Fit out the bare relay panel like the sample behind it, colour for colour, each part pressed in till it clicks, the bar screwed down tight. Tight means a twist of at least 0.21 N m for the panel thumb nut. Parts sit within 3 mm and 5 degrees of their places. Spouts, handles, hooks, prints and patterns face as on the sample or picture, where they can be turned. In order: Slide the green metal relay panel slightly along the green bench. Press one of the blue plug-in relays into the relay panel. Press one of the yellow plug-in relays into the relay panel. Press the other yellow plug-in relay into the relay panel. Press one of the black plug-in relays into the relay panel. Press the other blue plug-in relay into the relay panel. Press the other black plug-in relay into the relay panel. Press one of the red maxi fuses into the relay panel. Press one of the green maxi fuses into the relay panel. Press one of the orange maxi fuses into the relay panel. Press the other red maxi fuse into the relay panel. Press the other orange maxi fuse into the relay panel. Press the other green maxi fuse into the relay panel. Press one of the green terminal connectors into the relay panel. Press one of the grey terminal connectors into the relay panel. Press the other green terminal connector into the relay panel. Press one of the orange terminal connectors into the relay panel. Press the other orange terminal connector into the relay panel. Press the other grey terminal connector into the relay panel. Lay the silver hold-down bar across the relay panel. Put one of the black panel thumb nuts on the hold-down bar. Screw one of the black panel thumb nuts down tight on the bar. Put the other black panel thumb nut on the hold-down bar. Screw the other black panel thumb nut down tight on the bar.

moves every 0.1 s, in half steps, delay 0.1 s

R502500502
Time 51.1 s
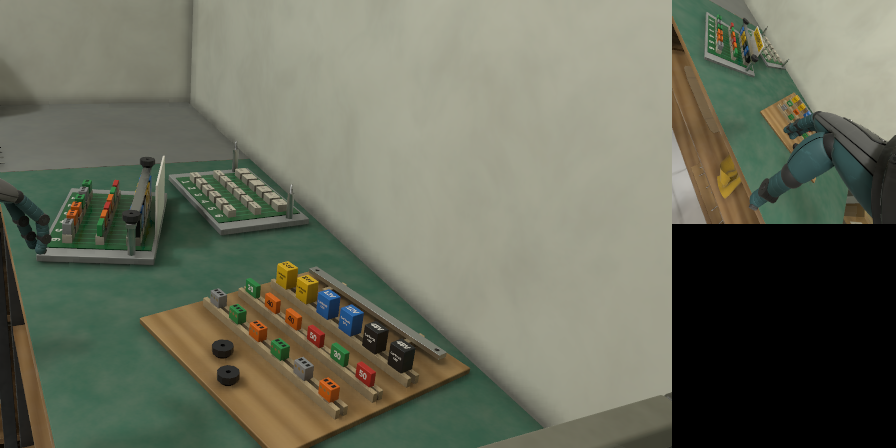C523 R416597431500600500565500576081t513490603i519589604m504590605e349536353

hold
Ri501500500
Rm501500500
R500500500i502500500m502500500
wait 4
R503500506i500499500
R506504529t500506501i500491501m500494500
R512508561498500502500t500511501i500486501m500488500
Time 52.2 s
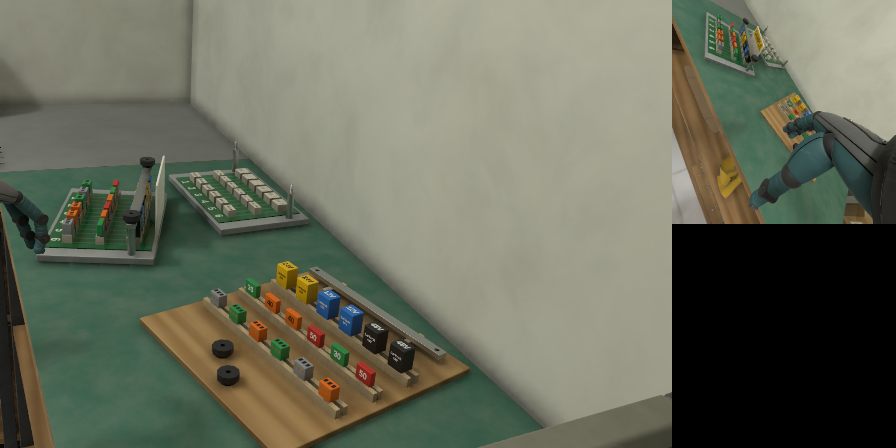C523 R416597432500600500565500576081t513490603i520588605m505589605e350536354

R518516594494498503500t500512501i500486501m500488500
R522520614493498505500t500512500i500488500m500488500
R520518606t500511500i500489500m500488500
R517512586496498503500t500512500i500490500m500488500
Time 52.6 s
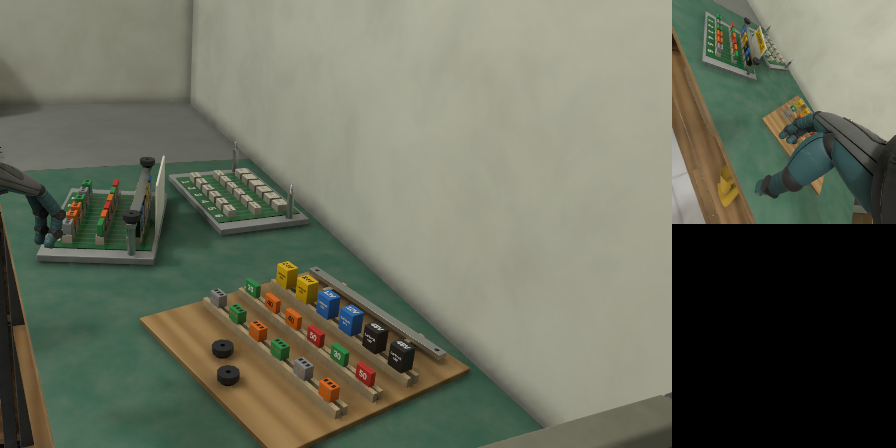C523 R419599447497600497564504577056t513504605i520571606m505575605e357529372

R513510567496498503500t500512500i500495500m500488500
R512508561t500509500i500494500m500495500
R512506563496500503500t500503500m500495500e527502558
R513506569496498503500i500499500m500499500e553512535
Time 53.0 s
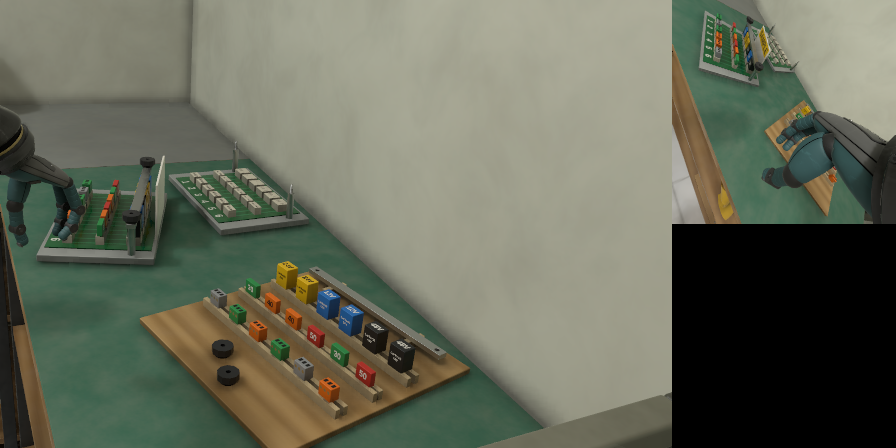C523 R421601459495600495563507577033t513517605i520562606m505563605e359527386

R514510571496498503500t501513497i499493498m500492498e577524522
R517514576494498503500t500502500i500499500m500499500e586532526
R518516594495498505500t501510498i500495499m500495499
R521518612493498505500t499496501i501503501m500502501
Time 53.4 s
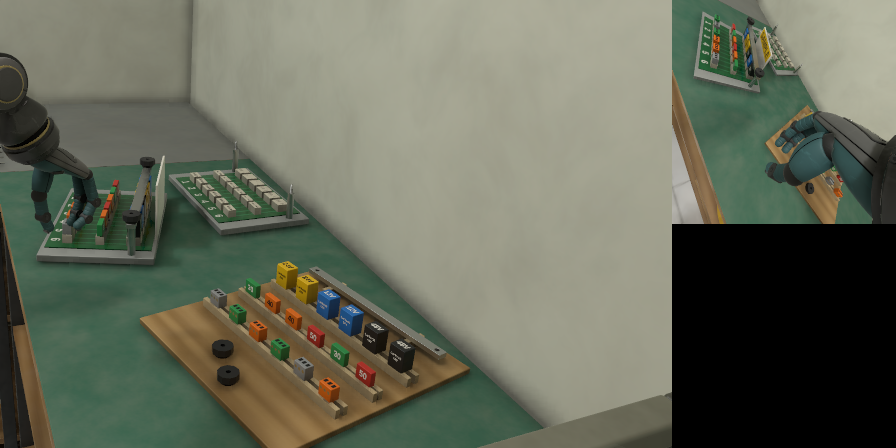C523 R423602471493599492563510577023t513522604i519558605m505558605e373532390

R523522628491496506500
R521522632491496506500e589592603
R522522634493496505500t500497500i500501500e578610611
R521520630495498505500m500501500e556620620
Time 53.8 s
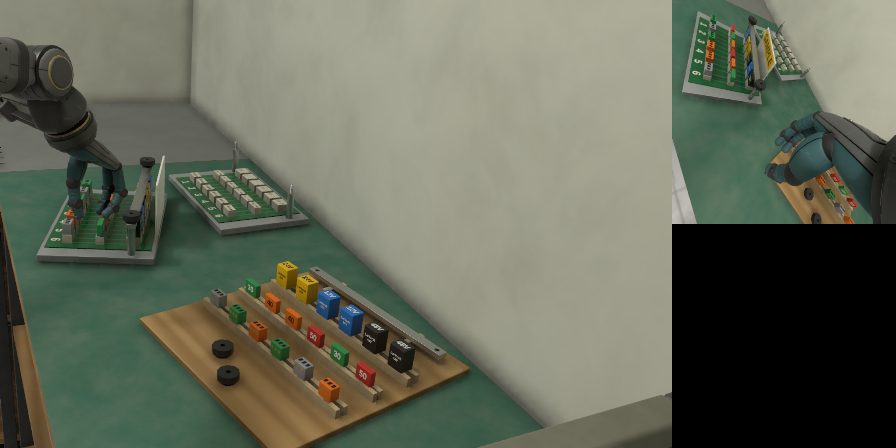C523 R427606492489599486561517578028t513520604i520560606m505560605e389547407

R521518618496500503500t500499500e525616621
R517516599496500503500e496606615
R510512561
hold
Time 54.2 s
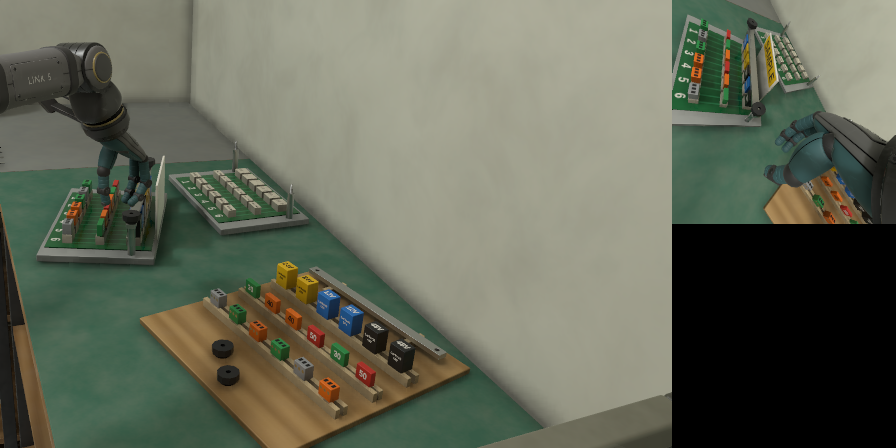C523 R430609511487598483560521577029t513518604i520560605m505560605e391565427

hold
hold
hold
hold
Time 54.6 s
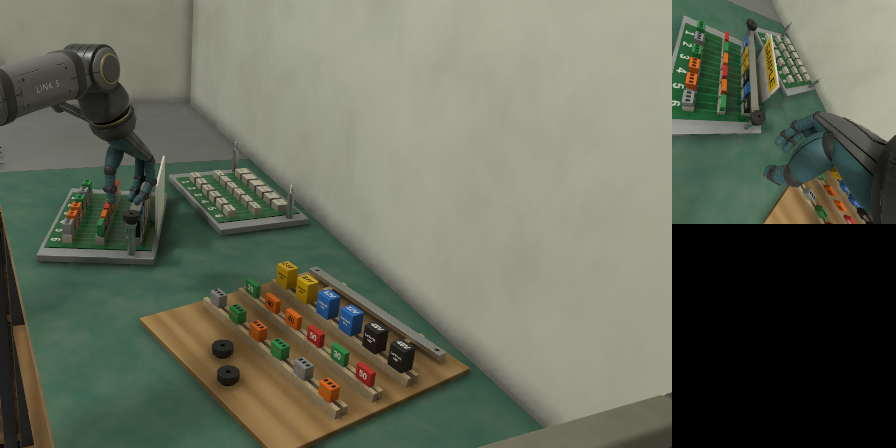C523 R430610513487598483560521577029t513518604i520560605m505560605e390566428

hold
R502498500
R502496500
hold
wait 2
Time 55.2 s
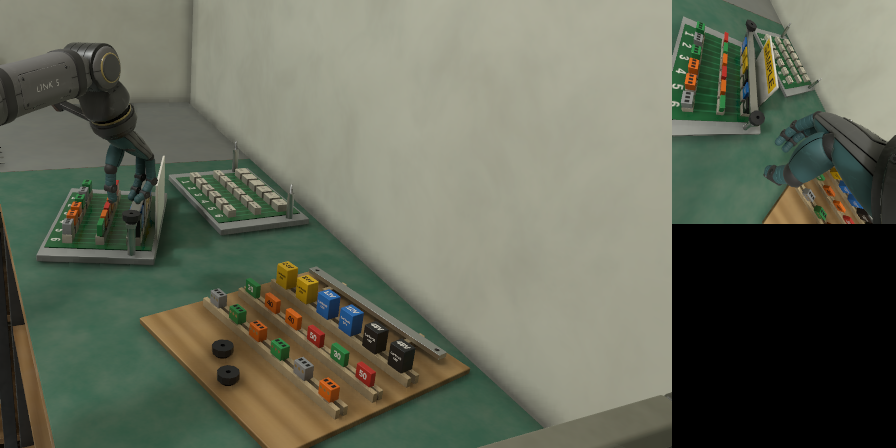C523 R430609513487598483560521577029t513518604i520560605m505560605e390566428

hold
B502503498
B505509496
B509517492
B513525489
B517532486
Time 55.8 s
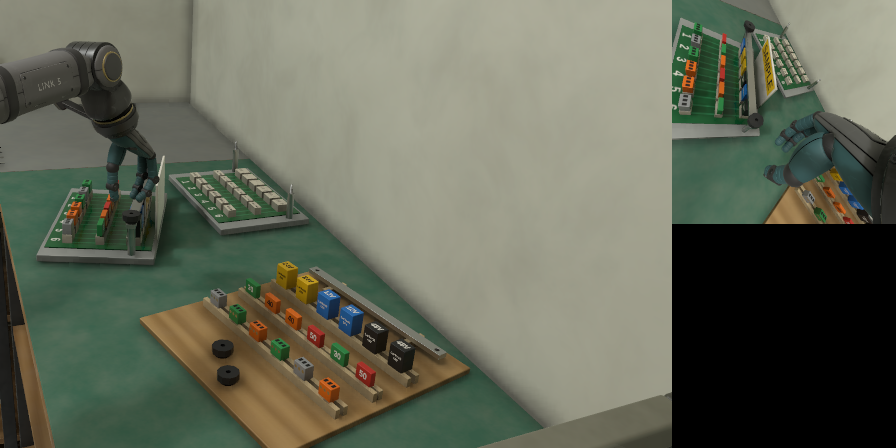C523 R431609516487598484561521577029t513518604i520560605m505560605e389566433

B521538483
B525543480
B528548477
B530553475
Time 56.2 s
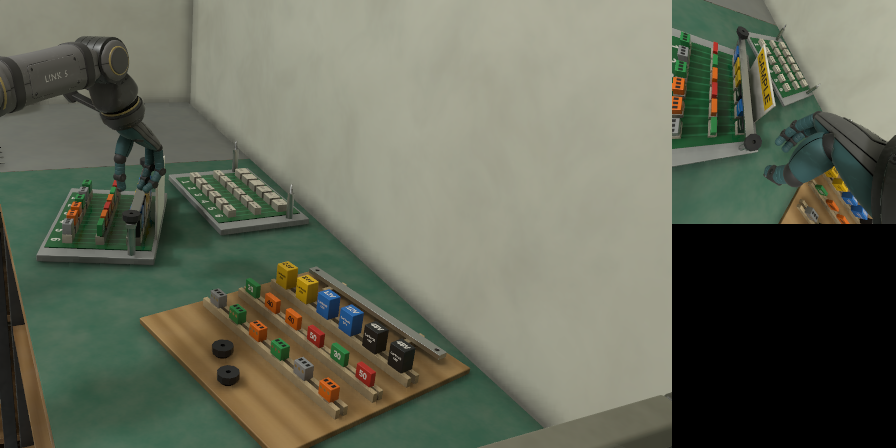C523 R431609528486598484565521573029t513518604i520560605m505560605e385566448

B532558474
B535561472
B537564471
B538565470
